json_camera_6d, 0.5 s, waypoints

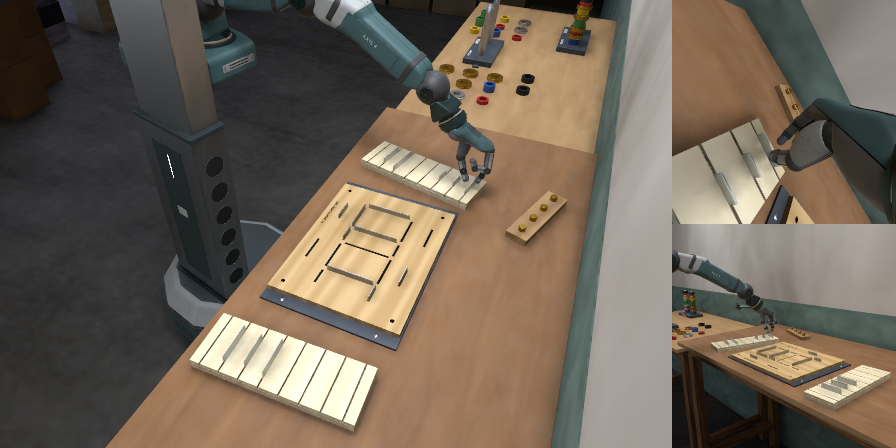R 326 -112 1196, -1 87 49, 95 16 -26, 4, tips 15 34 124, 16 61 125, 6 44 74. Base. Camera 769, 0 -75 -66
{"arm": {"position": [0.326, -0.112, 1.196], "rotation": [0.299, -0.466, 0.832, 0.954, 0.157, -0.255], "gripper": 0.004, "thumb": [0.015, 0.034, 0.124], "index": [0.016, 0.061, 0.125], "middle": [0.006, 0.044, 0.074]}, "base": [0.000, 0.000, 0.000]}

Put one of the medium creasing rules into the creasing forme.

{"arm": {"position": [0.326, -0.099, 1.207], "rotation": [0.301, -0.465, 0.833, 0.954, 0.158, -0.256], "gripper": 0.004, "thumb": [0.015, 0.033, 0.124], "index": [0.016, 0.061, 0.125], "middle": [0.006, 0.044, 0.074]}, "base": [0.000, 0.000, 0.000]}
